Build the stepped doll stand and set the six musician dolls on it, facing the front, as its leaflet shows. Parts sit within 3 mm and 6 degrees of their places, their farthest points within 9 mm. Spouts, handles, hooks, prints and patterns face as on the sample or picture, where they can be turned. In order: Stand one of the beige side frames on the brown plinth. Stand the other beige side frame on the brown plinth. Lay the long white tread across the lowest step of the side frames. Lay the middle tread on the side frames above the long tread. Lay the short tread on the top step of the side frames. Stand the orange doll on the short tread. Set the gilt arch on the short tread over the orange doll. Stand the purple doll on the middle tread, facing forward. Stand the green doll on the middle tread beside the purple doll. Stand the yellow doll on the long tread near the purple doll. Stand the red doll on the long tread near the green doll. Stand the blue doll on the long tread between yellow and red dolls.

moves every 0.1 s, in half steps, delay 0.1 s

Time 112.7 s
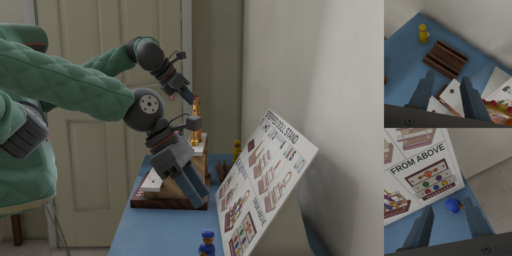C512 R505575427554583486475500403044e358486411 L510545567561572533547500412038e442503671

L569494577501472498500e486470497
L568508575501470498500
L567528572501470498500
L563546571503468499500
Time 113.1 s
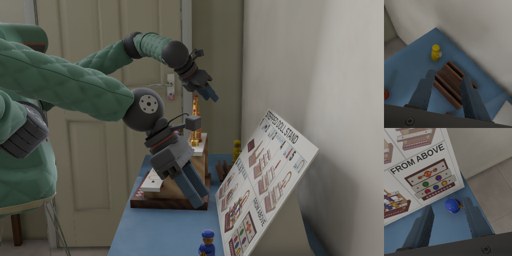C512 R505575427554583486474500403044e358486411 L523547580554572544563500422038e441500672

L555560564501468498500e522536481
L546572554501470498500e516516468
L539576549501470498500e518518464
L534580545503470499500
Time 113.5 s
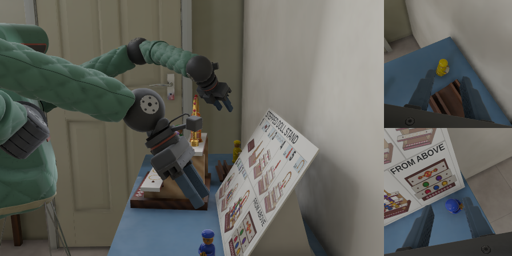C512 R505575427554583486475500403044e358486411 L535561594543571556579500438038e444504668

L533586542503472499500
L531580537501476498500
L525568535501478498500
L519552529501482498500
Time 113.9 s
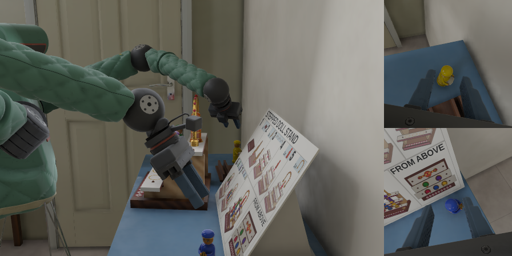C512 R505575427554583486475500403044e358486411 L542578602532570564589500455038e449515666

L511532517500488500500
L503514508
hold
L497496501
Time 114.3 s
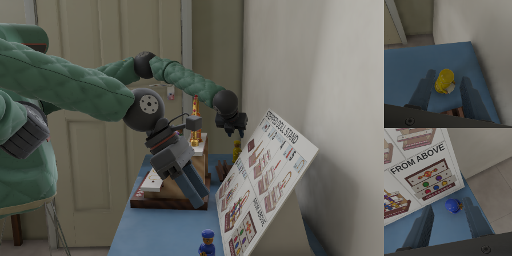C512 R505575427554583486474500403044e357486411 L545585605527570566593501462038e451519665

hold
L497498501
L500506504
L503516510
L504530517499500497500
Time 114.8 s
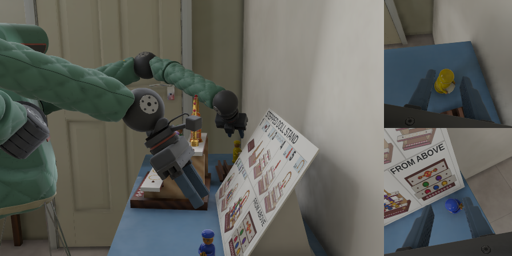C512 R505575427554583486475500403044e357486411 L545586606527570566593501462038e451520665

L505538521
L505534521
L503522514
L500510506
